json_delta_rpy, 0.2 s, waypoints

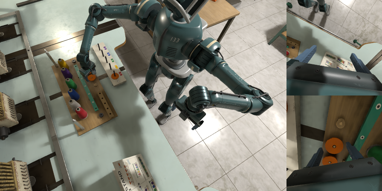R 479 -354 40, 0 0 -100, 97 26 0, 75. L 363 359 385, 0 0 -100, 0 100 0, 110. Base. Camera 673 399 1068, -33 -32 -89, -74 68 3

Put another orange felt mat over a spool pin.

{"right": {"position": {"x": 0.0, "y": 0.0, "z": -10.0}, "rotation": {"roll": -0.1, "pitch": 0.0, "yaw": 0.0}}, "left": {"position": {"x": -0.1, "y": 0.0, "z": 0.0}}}
